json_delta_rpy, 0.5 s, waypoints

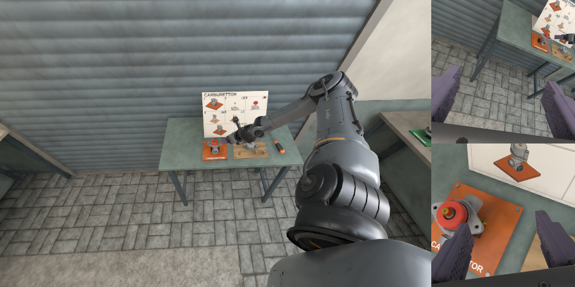R 378 -664 126, 56 -33 -76, -50 -87 1, 72. L 546 244 499, 24 -82 -53, -85 -44 30, 94. Base. Head -65 52. Camera 191 -68 863, 26 -56 -79, -91 -42 0

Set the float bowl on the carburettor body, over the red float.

{"right": {"position": {"x": -143.3, "y": -75.4, "z": -47.9}, "rotation": {"roll": 0.2, "pitch": -0.4, "yaw": 25.8}}, "left": {"position": {"x": 0.1, "y": -0.1, "z": 0.1}}, "base": {"forward": 0.1, "left": 0.1, "turn_left": 0.0}, "head": {"pan": 0.1, "tilt": 0.0}}
